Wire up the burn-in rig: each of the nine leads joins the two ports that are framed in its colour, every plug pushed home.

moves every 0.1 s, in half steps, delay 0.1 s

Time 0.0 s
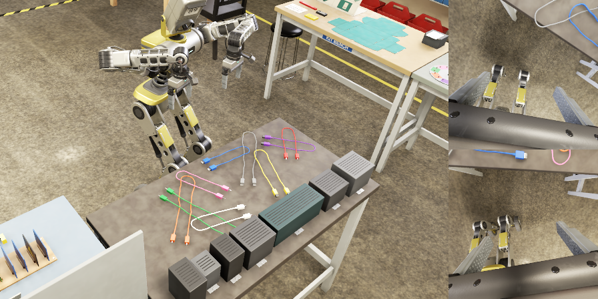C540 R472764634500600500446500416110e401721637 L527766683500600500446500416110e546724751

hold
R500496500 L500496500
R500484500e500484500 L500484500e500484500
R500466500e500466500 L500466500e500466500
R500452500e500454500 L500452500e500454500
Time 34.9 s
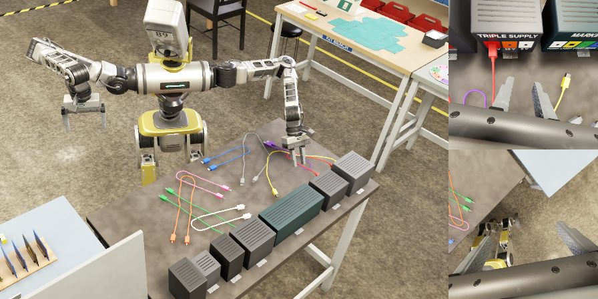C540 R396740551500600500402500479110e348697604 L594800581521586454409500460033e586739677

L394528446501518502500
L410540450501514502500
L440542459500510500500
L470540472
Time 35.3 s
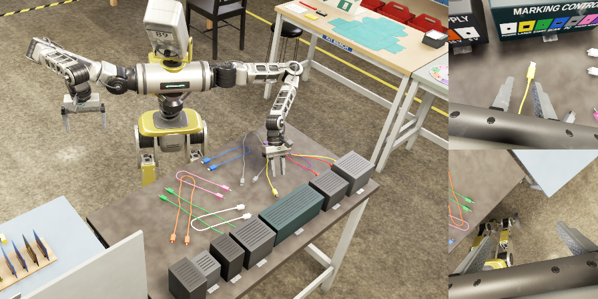C540 R396740551500600500402500479110e348697604 L575807570516586452405500470033e592737660

L491524484498502501500
hold
hold
hold
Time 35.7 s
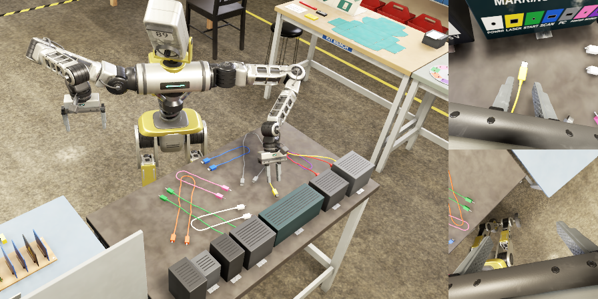C540 R396740551500600500402500479110e348697604 L574810568515586451404500470033e592737657

hold
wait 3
L505518490503498501500
L510538480
L510542478
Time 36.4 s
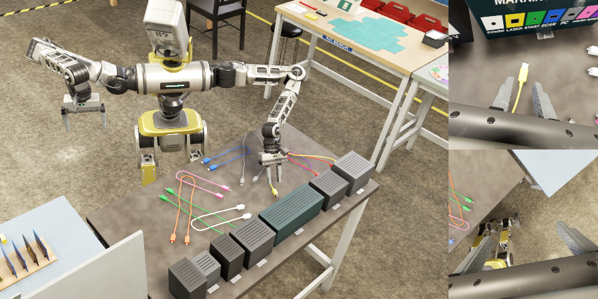C540 R396740551500600500402500479110e348697604 L575814566515587452405500470033e593737653

L507534483
L503524489
L501516491
L503508495
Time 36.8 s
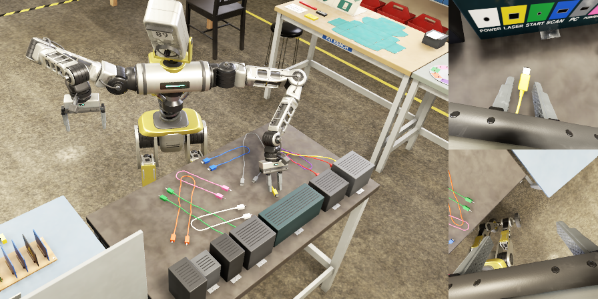C540 R396740551500600500402500479110e348697604 L576820563515587452405500470033e593737648

hold
L500500500
L498500501500500500467
hold
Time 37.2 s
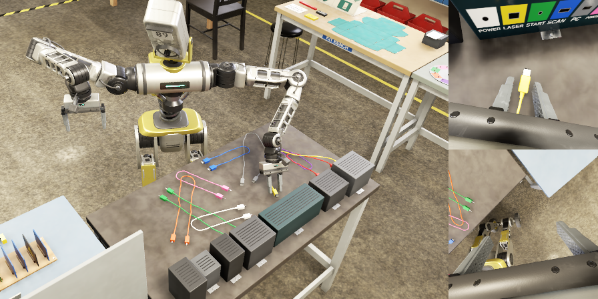C540 R396740551500600500402500479110e348697604 L576820563515587452405500470022e593737647

L500500500
hold
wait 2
L500480500
L499460498500498500500
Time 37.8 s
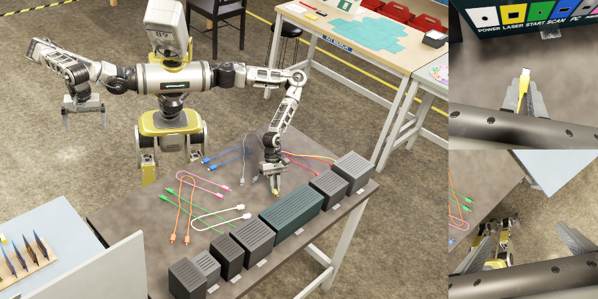C540 R396740551500600500402500479110e348697604 L576820563515587453405500470015e593737647

L501440497500484500500
L503432497502470499500
L505426490502458499500
L509434482500454500500
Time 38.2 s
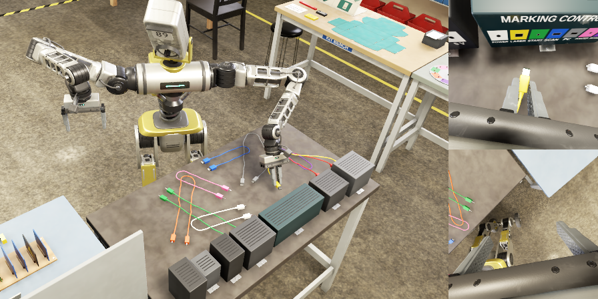C540 R396740551500600500402500479110e348697604 L576807563522587456410500456015e593736649

L517482475499460498500
L525532469499472498500
L525550469500486500500
L520538477
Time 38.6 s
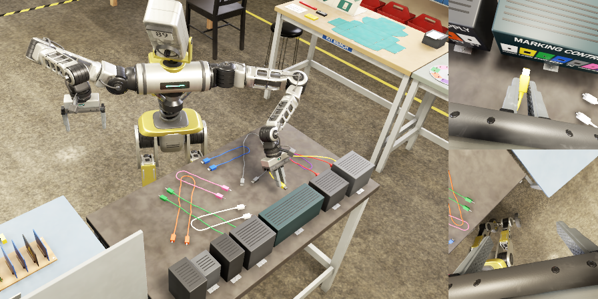C540 R396740551500600500402500479110e348697604 L580806557533587463424500434015e593735640

L511518488
L503506497
hold
hold
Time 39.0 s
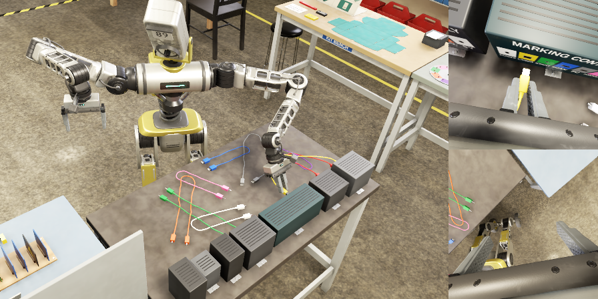C540 R396740551500600500402500479110e348697604 L582809555533587463425500434015e592736636

hold
hold
hold
L498500501
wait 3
L511500490
L523500480
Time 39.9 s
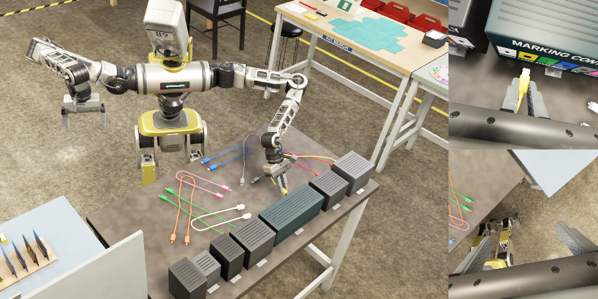C540 R396740551500600500402500479110e348697604 L582809555533587463425500434015e592736636

L524498477
L517498482e499492485
L515498482
L515500482
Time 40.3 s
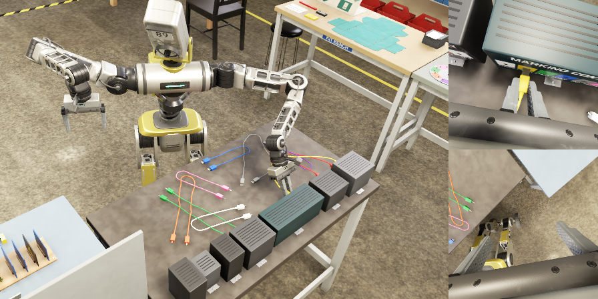C540 R396740551500600500402500479110e348697604 L586809550533587463425500434015e592735633

L517500482
L518500479
L520500479
L517500482
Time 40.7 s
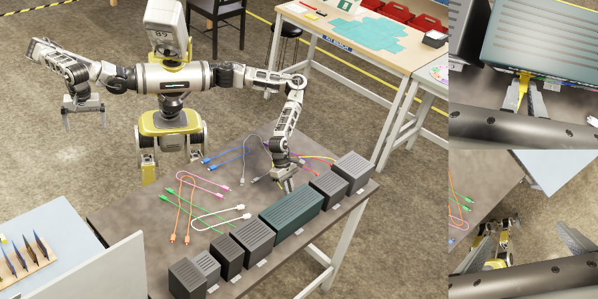C540 R395740551500600500402500479110e348697604 L588809549532588464425500434015e591735632

L513500487
L508500491
L503500497
L500500500
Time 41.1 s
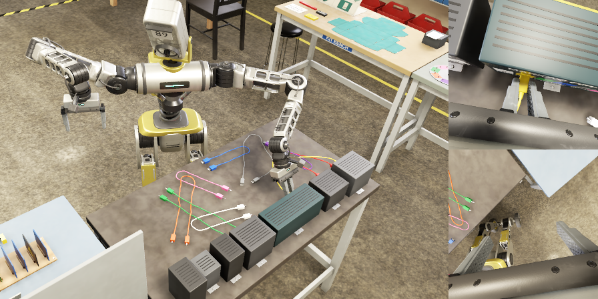C540 R396740551500600500402500479110e348697604 L588809549532587464425500434015e592735632

L500500500
hold
hold
L500500500500500500511
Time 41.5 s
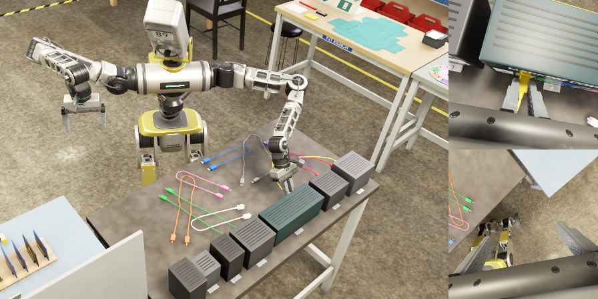C540 R396740551500600500402500479110e348697604 L588809549533587463425500434015e592735633

hold
hold
hold
L493490504
L485472511
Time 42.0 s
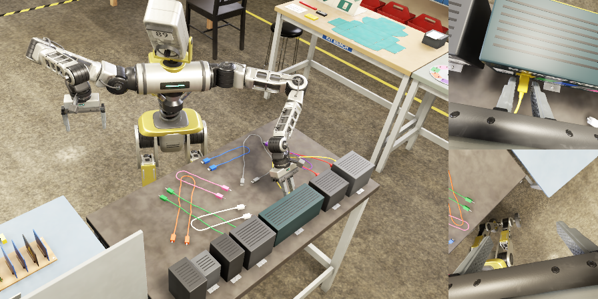C540 R396740551500600500402500479110e348697604 L588809549533587463425500434026e592735633

L466458505500490500500
L441456492500476500500
L424466472500462500507e479486416
L422482462500450500500e463486388
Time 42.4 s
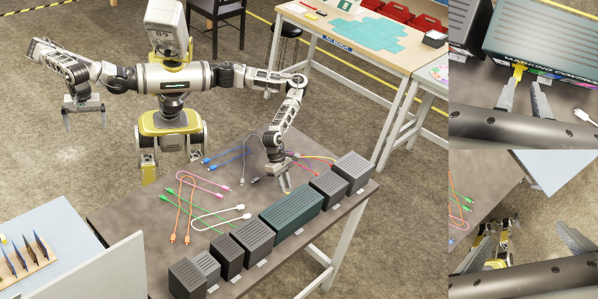C540 R396740551500600500402500479110e348697604 L581802549536587465430500428026e591734630

L427492457500442500500e450492380
L429498458500440500500e439502385
L431500462500440500500e432508396
L433502463500440500500e424514403
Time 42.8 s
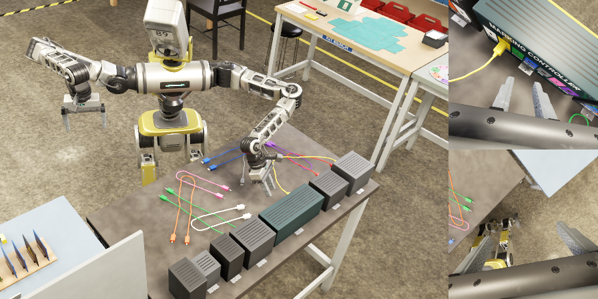C540 R396740551500600500402500479110e348697604 L565799541546587482463500407033e581732606

L433506461500440500500e419516413
L432514459498440501500e411520420
L432522459498444501500
L434530459500450500500
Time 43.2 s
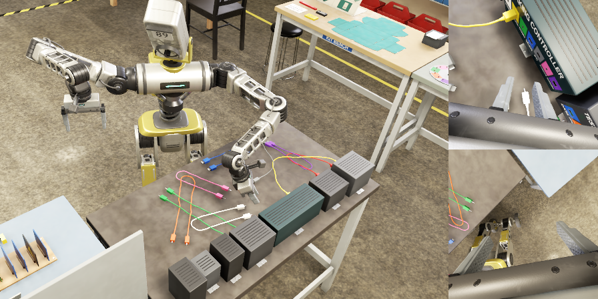C540 R396740551500600500402500479110e348697604 L549801531549587506513500401033e559737584

L448538469500460500500
L473542482499476498500
L493534492497488499500
hold
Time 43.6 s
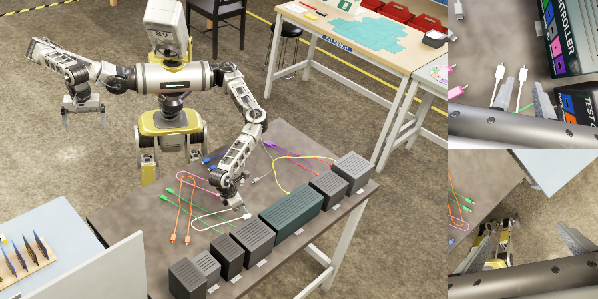C540 R396740551500600500402500479110e348697604 L539808526547587519536501407033e546743578

hold
L502500499
hold
hold
L510520505502502499500
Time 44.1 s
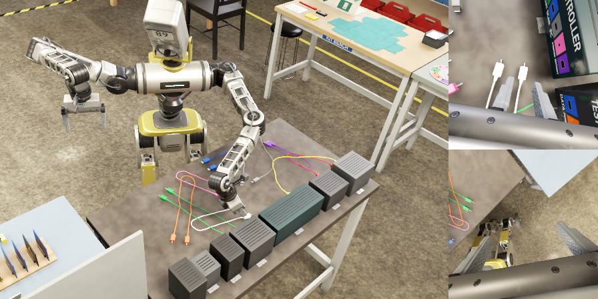C540 R396740551500600500402500479110e348697604 L540810526546587518538499407033e545744578

L520538510502504499500
L525542511
L521534508500502500500
L515526506
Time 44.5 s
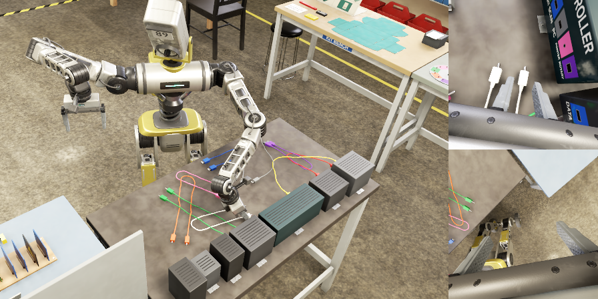C540 R396740551500600500402500479110e348697604 L543816527547586518536500407033e547747579

L509516503
L505508503
hold
hold
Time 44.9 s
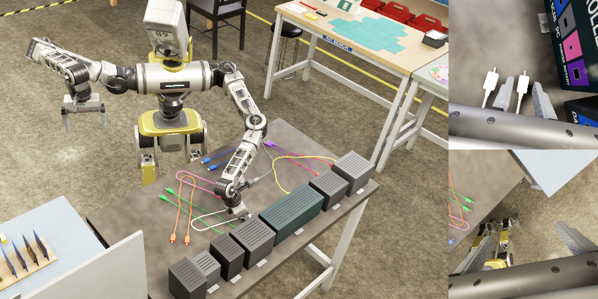C540 R396740551500600500402500479110e348697604 L545820528547586518536500407033e548749580

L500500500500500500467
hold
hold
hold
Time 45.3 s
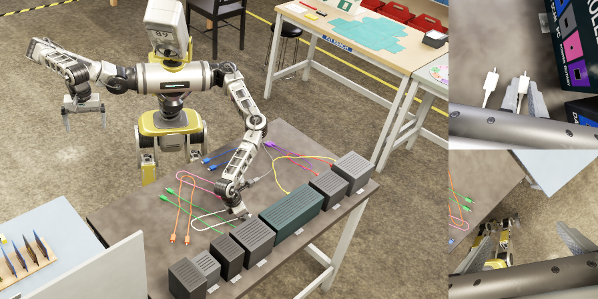C540 R396740551500600500402500479110e348697604 L545820528547586518536500407015e548749580

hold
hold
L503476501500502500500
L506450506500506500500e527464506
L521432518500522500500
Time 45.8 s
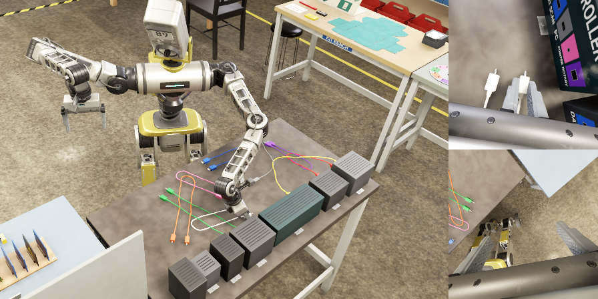C540 R396740551500600500402500479110e348697604 L546817529547586518535500406015e549748580

L536428532500538500500
L552436544500550500500
L559450550500556500500
L560468554502560499500
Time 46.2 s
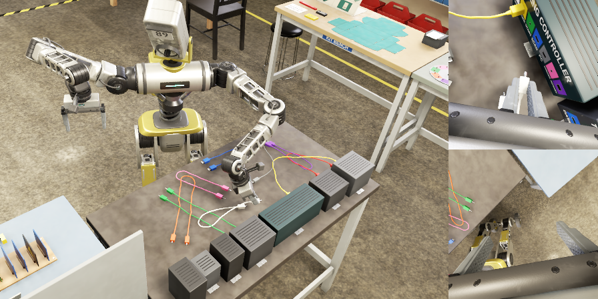C540 R396740551500600500402500479110e348697604 L554803536550586502506499400015e565737588

L560480554502560499500e580472598
L562492553500560500500e573482607
L562500555500560500500e567492621
L565508559500560500500
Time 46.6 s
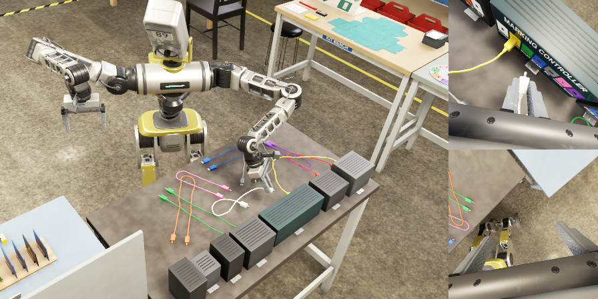C540 R396740551500600500402500479110e348697604 L567799547546586480462499408015e583732609

L568514560502558499500
L571524557502550499500
L572536548500540500500
L561542524500522500500
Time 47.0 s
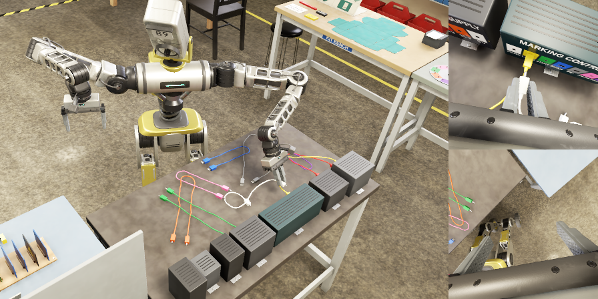C540 R396740551500600500402500479110e348697604 L582803559535586464429500429015e592733637

L542536501
L521522493
hold
hold
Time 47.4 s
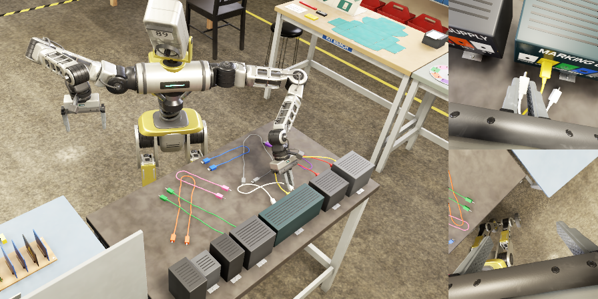C540 R396740551500600500402500479110e348697604 L589810560533586462425500434015e593735645

L500500500
hold
hold
L503500497503502503500
L506498494508502506500
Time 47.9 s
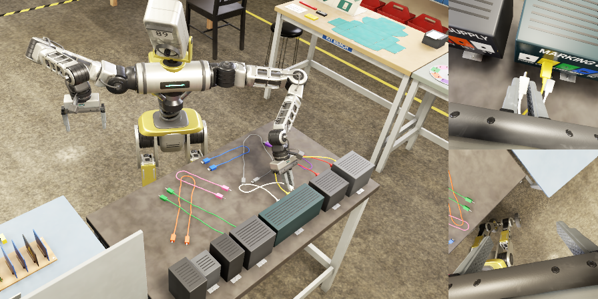C540 R396740551500600500402500479110e348697604 L589810560533587462425500434015e593735644

L508496491511500507500
L506498492509500508500
L510498491
L513498487501500502500
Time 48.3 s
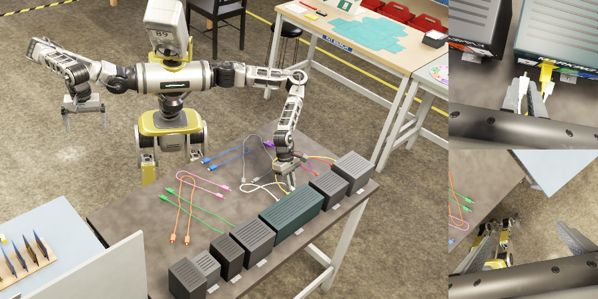C540 R396740551500600500402500479110e348697604 L591809559528590468425500434015e593735642

L514500485
L513500483
L515500482
L515500482
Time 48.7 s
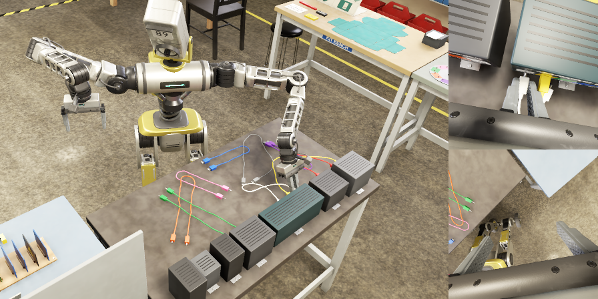C540 R396740551500600500402500479110e348697604 L594809555528591468425500434015e592735639

L517500480
L518500477
L515500480
L517500480
